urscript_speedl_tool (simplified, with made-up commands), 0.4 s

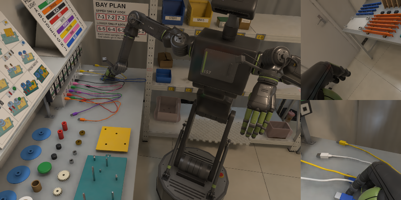R -265 875 1395, -57 82 0, 1 1 100, 0, tips 16 36 124, 16 59 126, 7 44 65, -9 41 57, -21 41 52. L 355 516 598, 0 100 0, 44 0 90, 96, tips 15 12 123, 21 -106 124, 4 -106 125, -13 -107 122, -28 -104 102. Base. Camera 889, 3 60 80, 100 -6 0

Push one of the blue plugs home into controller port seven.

right: speedl(in_tool([0.034, -0.020, -0.123, -0.02, -0.01, 0.02]), a=5)
right: rq_move(255)
right: set_thumb([-0.001, -0.015, 0.008])
right: set_index([-0.002, 0.016, 0.011])
right: set_middle([0.000, 0.003, 0.000])
right: set_ring([-0.002, 0.002, -0.001])
right: set_little([0.000, 0.000, 0.000])
left: speedl(in_tool([0.000, 0.000, 0.000, 0.00, 0.00, 0.00]), a=5)
left: rq_move(0)
left: set_thumb([0.000, 0.000, 0.000])
left: set_index([0.000, 0.000, 0.000])
left: set_middle([0.000, 0.000, 0.000])
left: set_ring([0.000, 0.000, 0.000])
left: set_little([0.000, 0.000, 0.000])
set_base([0.000, 0.000, 0.000])
